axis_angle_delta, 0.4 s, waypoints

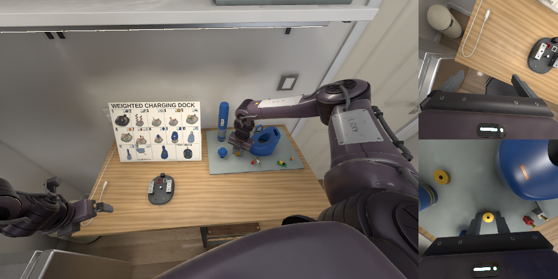R 511 -363 24, 0 0 -100, -80 -61 0, 32. L 412 269 135, 24 0 -97, 0 -100 0, 110. Base. Camera 129 -31 674, 61 -27 -75, -40 -92 0

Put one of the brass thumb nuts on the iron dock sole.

right position: 0.0 0.0 0.3; rotation: 0.11 -0.91 -0.41 0.1; gripper: 0.0
left position: 0.0 0.0 0.0
base: 0.0 0.0 0.0
